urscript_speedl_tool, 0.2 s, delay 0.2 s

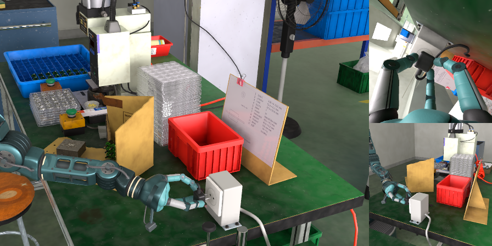R 51 802 1172, 89 30 35, -37 0 93, 32, tips 0 -38 156, 14 8 153, -16 9 154. Camera 885, 2 44 90, 100 -3 0

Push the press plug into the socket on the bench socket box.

speedl(in_tool([0.006, -0.007, 0.010, 0.00, 0.13, 0.00]), a=5)
rq_move(224)
set_thumb([0.000, 0.000, 0.000])
set_index([0.000, 0.000, 0.000])
set_middle([0.000, 0.000, 0.000])
